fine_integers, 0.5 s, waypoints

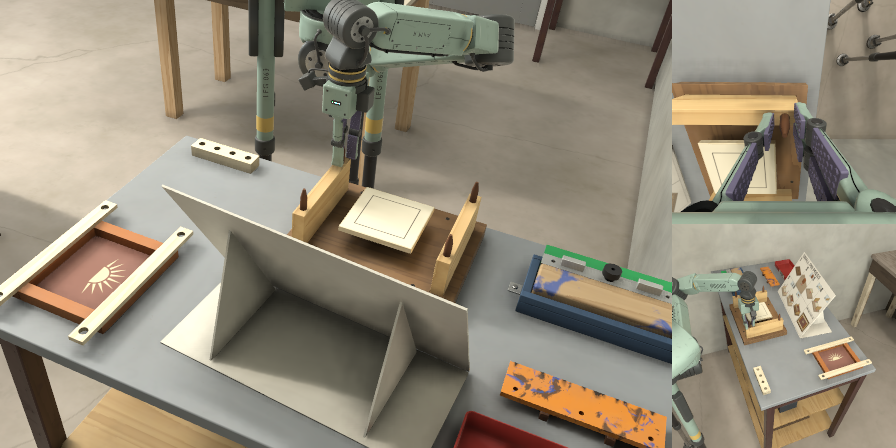R 584 -4 119, 1 1 -100, -88 48 0, 24. Base. Camera 1633 -150 792, -78 11 -62, 9 99 6
58404,-402,11909,-15987,26899,95,2374,0,0,0

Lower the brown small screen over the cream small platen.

59553,-2111,16748,-16921,26317,93,4177,-17,3,0
